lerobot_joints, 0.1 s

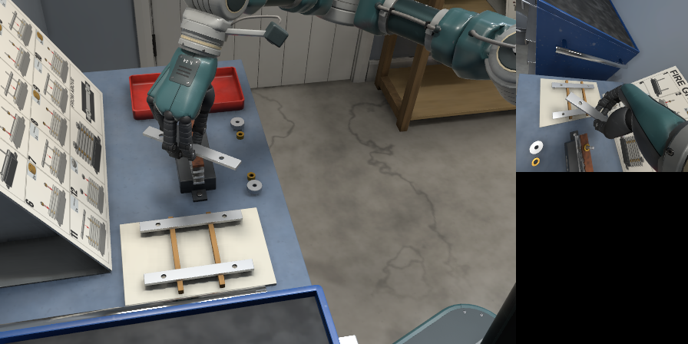R joints 47 80 -26 99 95 -76 -13, 499 -383 145, 0 1 -100, 88 48 0, 13, tips 15 33 124, 24 61 125, 6 61 125, -10 42 56, -22 42 51. Torso joints 555. Camera 825 211 782, -42 -56 -72, -82 57 5
{"j1.pos": 47.2, "j2.pos": 80.4, "j3.pos": -26.4, "j4.pos": 99.5, "j5.pos": 95.4, "j6.pos": -75.8, "j7.pos": -13.4, "grip.pos": 14, "thumb_x.pos": 15.2, "thumb_y.pos": 33.2, "thumb_z.pos": 124.1, "index_x.pos": 23.8, "index_y.pos": 61.3, "index_z.pos": 125.0, "middle_x.pos": 6.0, "middle_y.pos": 61.0, "middle_z.pos": 125.4, "ring_x.pos": -10.5, "ring_y.pos": 41.9, "ring_z.pos": 56.2, "little_x.pos": -21.9, "little_y.pos": 41.7, "little_z.pos": 51.2, "t1.pos": 555.3}

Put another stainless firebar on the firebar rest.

{"j1.pos": 52.4, "j2.pos": 70.7, "j3.pos": -27.0, "j4.pos": 93.1, "j5.pos": 97.8, "j6.pos": -84.6, "j7.pos": -29.2, "grip.pos": 0, "thumb_x.pos": 16.5, "thumb_y.pos": 49.6, "thumb_z.pos": 118.1, "index_x.pos": 22.5, "index_y.pos": 53.5, "index_z.pos": 122.4, "middle_x.pos": 6.0, "middle_y.pos": 52.3, "middle_z.pos": 122.1, "ring_x.pos": -10.7, "ring_y.pos": 42.1, "ring_z.pos": 55.9, "little_x.pos": -21.4, "little_y.pos": 41.3, "little_z.pos": 51.1, "t1.pos": 555.3}
